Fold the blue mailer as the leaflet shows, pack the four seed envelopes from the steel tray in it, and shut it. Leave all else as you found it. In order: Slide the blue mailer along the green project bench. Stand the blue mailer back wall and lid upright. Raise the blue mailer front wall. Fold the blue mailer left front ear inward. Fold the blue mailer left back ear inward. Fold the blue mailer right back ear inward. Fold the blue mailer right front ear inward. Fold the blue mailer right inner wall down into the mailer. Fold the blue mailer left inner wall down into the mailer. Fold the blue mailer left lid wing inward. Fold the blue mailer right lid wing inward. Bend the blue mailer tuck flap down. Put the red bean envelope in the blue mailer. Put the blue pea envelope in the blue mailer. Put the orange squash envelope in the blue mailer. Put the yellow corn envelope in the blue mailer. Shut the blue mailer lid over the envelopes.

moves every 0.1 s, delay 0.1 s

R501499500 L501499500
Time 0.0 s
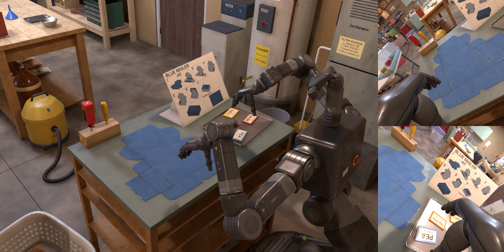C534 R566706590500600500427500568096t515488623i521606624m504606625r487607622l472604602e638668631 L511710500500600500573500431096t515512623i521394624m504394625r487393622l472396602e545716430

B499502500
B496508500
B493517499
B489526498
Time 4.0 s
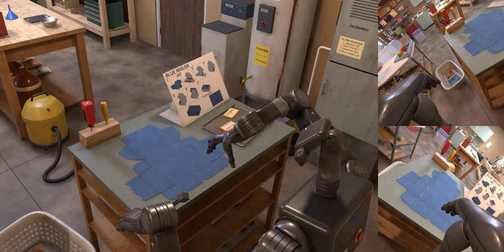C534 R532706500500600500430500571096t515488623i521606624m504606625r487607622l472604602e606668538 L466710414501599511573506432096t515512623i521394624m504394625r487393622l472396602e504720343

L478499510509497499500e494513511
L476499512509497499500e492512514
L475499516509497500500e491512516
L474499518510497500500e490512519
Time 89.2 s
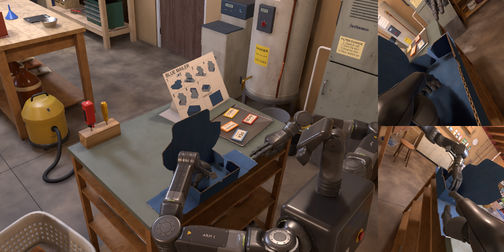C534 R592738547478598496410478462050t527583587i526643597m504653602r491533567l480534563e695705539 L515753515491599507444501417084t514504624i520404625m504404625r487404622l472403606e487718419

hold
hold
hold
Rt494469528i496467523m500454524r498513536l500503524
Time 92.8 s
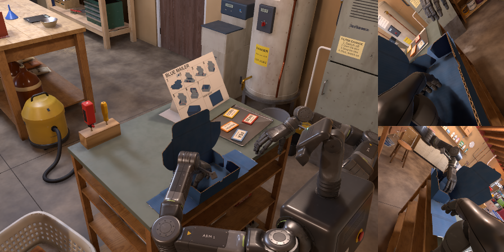C534 R592737548477597496410477462096t515488623i521606624m504606626r487607622l472604603e691722541 L515753515491599507444501417084t514504624i520404625m504404625r487404622l472403606e486718419

R467489536497504508500
R465490538497504509500
R479497534497502511500
R498505525498500514500
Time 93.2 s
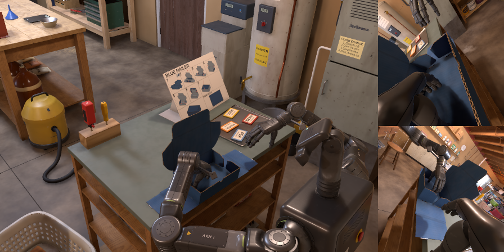C534 R580733561467594493412466468096t515488623i521606624m504606626r487607622l472604603e677732546 L515753515491599507444501417084t514504624i521404625m504404625r487404622l472403606e486718419

R519516514498498516500
R532523505499497517500e532520471
R536530496499495516500
R533535489500493514500
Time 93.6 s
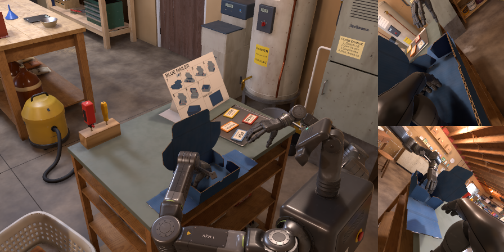C534 R587739566448585489422448466096t515488623i521606624m504606626r487607622l472604603e687740536 L515753515491599507444501417084t514504624i521404625m504404625r487404622l472403606e486718419

R525538486500493511500
R514538489499494508500
R505537494499495507500
R498536498499496506500
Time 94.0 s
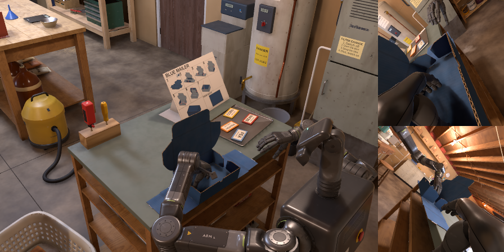C534 R596753561437576484433436461096t515488623i521606624m504606626r487607622l472604603e689752526 L515753515491599507444501417084t514504624i520404625m504404625r487404622l472403606e486718419

R496536499499497505500e489519491
R495536500499497505500e489516493
R497528500e491512495
R497515500500499502500e494507497
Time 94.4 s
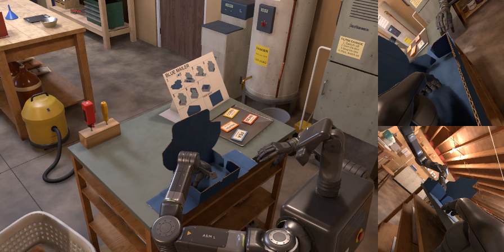C534 R595766561432570480440431459096t515488623i521606624m504606626r487607622l472604603e685759523 L515753515491599507444501417084t514504624i520404625m504404625r487404622l472403606e486718419

hold
hold
hold
R493499494
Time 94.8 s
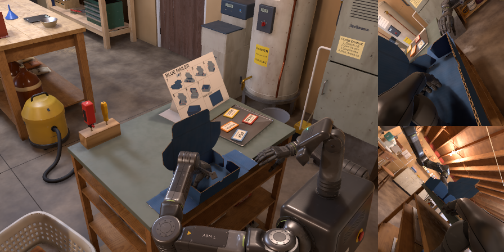C534 R594768561431570480441430459096t515488623i521606624m504606626r487607622l472604603e684759522 L515753515491599507444501417084t514504624i520404625m504404625r487404622l472403606e487718419

R486498489
R483492486
R486484490
R487473491500499498500m501505499
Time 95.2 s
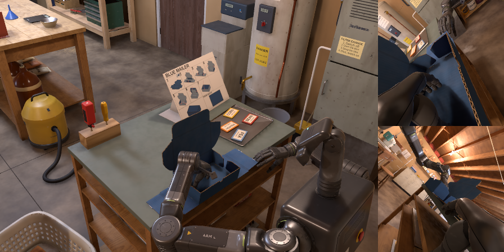C534 R591765557430569480441430460096t515488623i521606624m503601626r487605622l472604603e684760522 L515753515492599507444501417085t513505624i520405625m504404625r487404622l472403606e486718419

R485465492501499496500
R483461492501498493500m501508498r501501499
R482460493501499492500m501506499e500476524
R479460493500499491500m500504499e497473527
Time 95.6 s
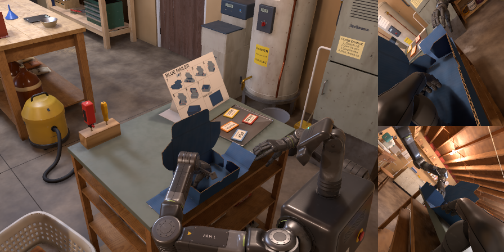C534 R586751554435573479438433458096t515488623i521606624m504607625r488607621l472604603e684754528 L515753515491599507444501417085t513504624i520404625m504404625r487404622l472403606e486718419

R477462492500499491500e493473528
R474464490500499491500
R472467489500499490500m499501500
R468470487500499490500
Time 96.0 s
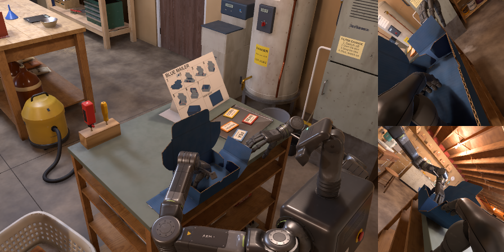C534 R576737550446582478430443457096t515488623i521605625m504609625r488607621l472604603e679744539 L515753515491599507444501417085t513504624i520404625m504404625r487404622l472403606e486718419

R465475486500498490500m500499501
R461481485500497490500m500497501
R460486484501497491500
R459492483501496492500i500502499
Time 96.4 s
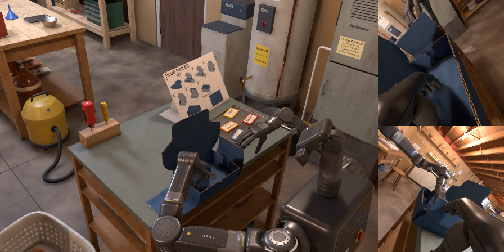C534 R564730545457587477425451454096t515488623i521605625m504607626r488607621l472604603e663739548 L515753515491599507444501417085t513504624i520405625m504404625r487404622l472403606e486718419

R461495483500496494500
R473498489500497496500
R487499495
hold
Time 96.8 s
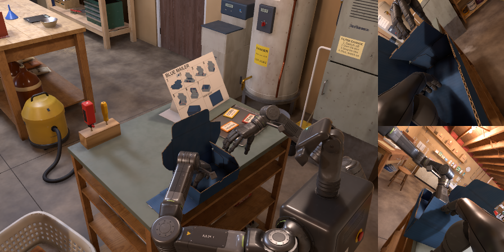C534 R554729540463590476425456451096t515488623i521603625m504605626r488607621l472604603e651738550 L515753515492599507444501417085t514504624i521405625m504404625r487404622l472403606e486718419

Ri500503499m500502499
Rm500503499
hold
Ri500503499
Ri500503499m500502500
Ri501504499
hold
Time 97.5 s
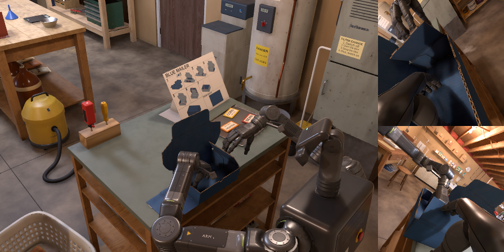C534 R554729540463590476425456451096t515488623i521606624m504607625r488607621l472604603e651738550 L515753515492599507444501417085t514504624i521405625m504404625r487404622l472403606e486718419

Rt500507501i500499500m500498500r500497500l500498501
R496501497t500510501i500495501m500495500r500494500l500496502
R492503495i500495501m500495500l500496502
R490504493500499499500t499506500m500494500r499494500l500495502
R490505494t499507500i500501499m500495500r499494500l500495502
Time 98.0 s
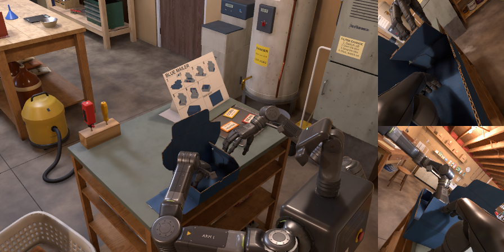C534 R552730538463590476425456451086t515498624i521597627m504601625r488600621l473596607e649739550 L515753515492599507444501417085t514504624i520405625m504404625r487404622l472403606e486718419

R490504494500499500500t500507500m500494500r500494500l500495502
R490504494500499500500t500507500i500503498m500494500r500494500l499494501
R491505495t500507500m500495500r500494500l499496500
R492505495501498499500t500506500i500510497m500495500r500494500l499498500
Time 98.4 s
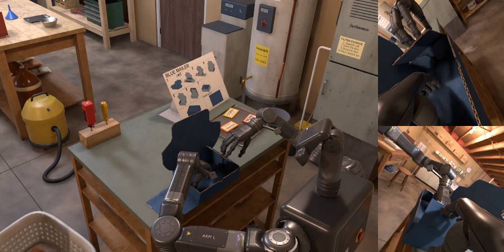C534 R550731536463590475425456450074t515506624i521594628m504595625r487593621l473586610e647740550 L515753515492599507444501417085t514504624i520405625m504404625r487404622l472403606e486718419

R492506496t500505500m500495500r500494500l499501499
R492505496501498499500t500505500m500495500r500494500l499503498
R492506496t500504500m500495500r500494500l499503498
R492506495501498499500t500504500m500495500r500495500l499508498
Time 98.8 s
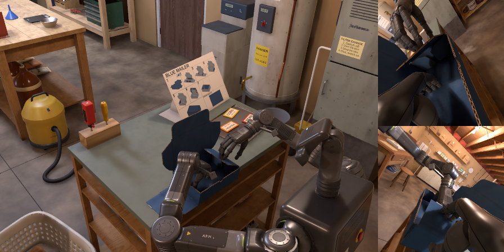C534 R547733535464590475426457448067t515512624i520599626m504589625r487586621l473582611e644741550 L515753515492599507444501417085t514504624i520405625m504404625r487404622l472403606e486718419

R491506496501498498500t500503500m500495500r500495500
R490505497502497497500t500503501m500495501r500495500
R490506498502498496500t500503501m500495501r500495500
R491507499503497496500t500503500m500496501r500495500
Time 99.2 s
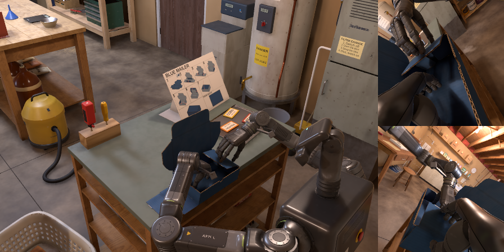C534 R544735533468592476427460445059t515516625i521600626m504581625r487578621l472590609e640740550 L515753515492599507444501417085t514504624i520405625m504404625r487404622l472403606e486718419

R494509499505498493500t500503500m500495501r500495500
R496509500507498491500t500498500m500495500r500495500
R498509499508499489500m500495500r500496500
R498509499509499488500m500494500r500496500
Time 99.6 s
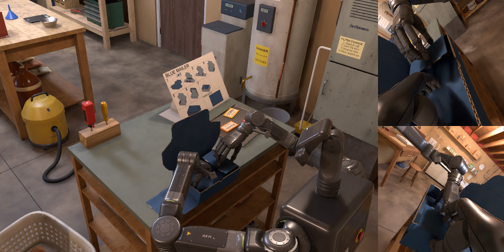C534 R543738533476595481426470441058t515516625i521600626m504578626r488573621l472590609e635737551 L515753515492599507444501417085t514504624i520404625m504404625r487404622l472403606e486718419

R500510500508499488500r500496500
R500510501508499489500t500505499i500501500m500499500r500514500
R501510501507499490500t500507499m500500499
R501509500507499491500
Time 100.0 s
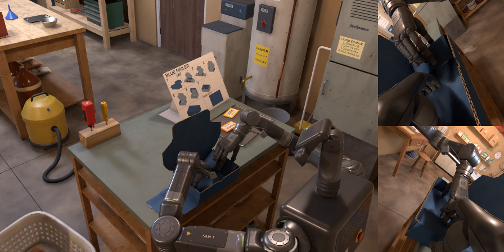C534 R543742533490599492423487437055t515517624i521600626m504575625r487577622l472590609e631733552 L515753515492599507444501417085t514504624i521404625m504404625r487404622l472403606e486718419

R501510501506499493500r500504500
R502510501504499495500
R502509502502500497500
R502508502501500498500
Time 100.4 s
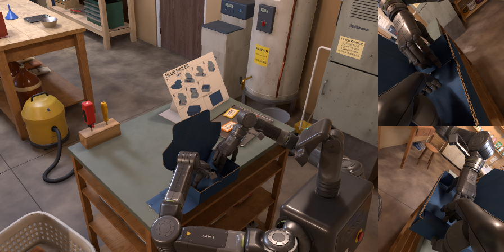C534 R544745534498600499423498436051t515522624i521600626m504576625r487585621l472590609e630732552 L515753515492599507444501417085t514504624i521404625m504404625r487404622l472403606e486718419

R502508502501500498500
R502507503
R502507503t500502500i500498501m500497500r500498500
R501507502
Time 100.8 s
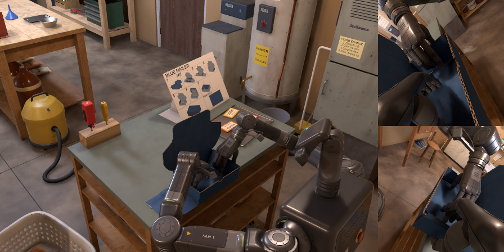C534 R545748535500600500423500436051t515522624i521600626m504576625r487585622l472590609e630733552 L515753515492599507444501417085t514504624i521404625m504404625r487404622l472403606e486718419

R501505501m500497500r500498500
Rt500502500i500498500m500497500r500498500
R500501501m500497500
Rm500497500r500498500
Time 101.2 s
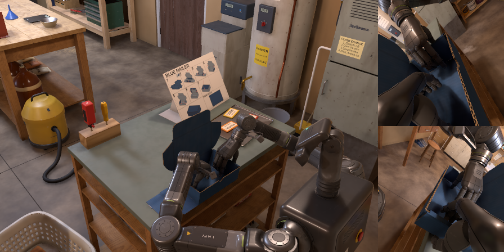C534 R545749535500600500423500436046t515524624i520597627m504574625r487583622l472590609e631734551 L515753515492599507444501417085t514504624i521404625m504404625r487404622l472403606e486718419

Rt500502500i500499500m500496500
Rr500498500
Rt500502499i500499500
Rt500503499i500498500m500496500r500498500
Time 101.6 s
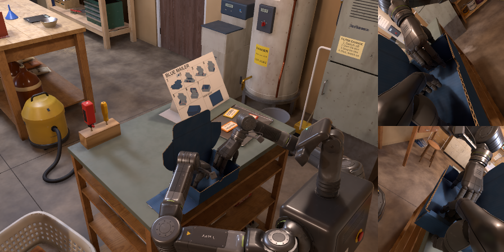C534 R545749535500600500423500436043t515526624i520596627m504572625r488581622l472590609e631734551 L515753515492599507444501417085t514504624i521404625m504404625r487404622l472403606e486718419

Rt500504499i500497500 L500500500500500500500
Rt500504499m500496499
Rt500505499i500497500m500496499r500499500
Rt500505499i500497500m500496499r500499500
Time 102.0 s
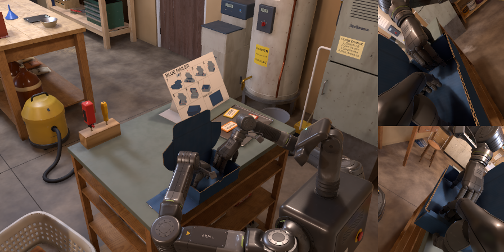C534 R545750535500600500423500436037t516530623i520592627m504570625r488579622l472590609e631734552 L515752516492599507444501417084t515503624i521404625m504404625r487404622l472403606e486718420

Rt500506499i500497500m500496499r500499500
Rt501507498i500497500m500494499r500498500 L500503498
R501500499t501508498i500496500 L499510497499500500500
R502500499t501509498i500496500m500493499r500498500 L499515496
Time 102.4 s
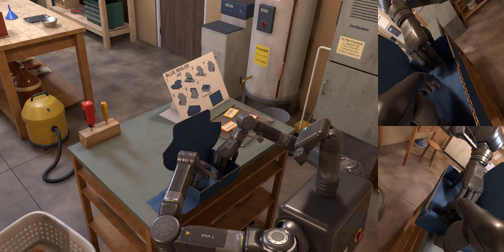C534 R545750535500600500423500436032t515532623i520588627m504569625r488578622l472590609e631734552 L515752516491599507444501417084t515503624i521404625m504404625r487404622l472403606e486718419

Rt501511497i500496500m500493498 L499515496
Rt502511497i500496500m500491498r500498500l500499500
R499499499500500500500t502512496i500496499m501489497r500498500
Rt503513496i500496500r500498500
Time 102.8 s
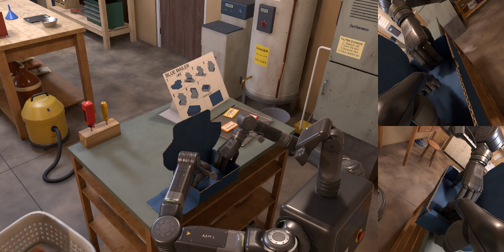C534 R546750535500600500423500436028t515534622i520583626m503570626r488576622l472589609e632734551 L515753515491599507444501417084t513503624i520403625m504404625r487404622l472403606e486718419

R500497499t503516495i500496499m501487496r500497500l500498500
R500496499t503518494i500495499m500486496r500497500 L498515496
Rt503520493i500495499m500485496r500496500l500498501
R499495498t503521492i500495499m500483495r500497500l500498500
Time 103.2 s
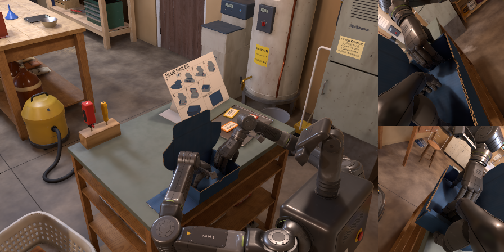C534 R546749535500600500423500436024t515535623i520577625m504569626r488572622l472587609e632734552 L515753515491599507444501417084t513503624i520403625m504404625r487404622l472403606e486719419

R499495498t503522492i500496500m501482495r500497500l500499500
R499494498t503524491i500496500m501481494
Rt504526489i500496499m501481493r500497500l500499500
R499494499t504528488i500495499m501480493r500497500
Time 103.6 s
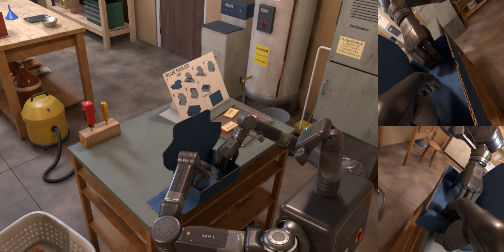C534 R546749535500600500424500435020t515535624i520572625m503567627r488569622l472586609e631733552 L515753515491599507444501417084t513503624i521403625m504404625r487404622l472403606e486719419

Rt504529487i500495499m501480493r500497500
Rt504530486r500498500l500499500
Rt504531485i500496499m502481492r500497500
Rt504530486i500496499r500497500
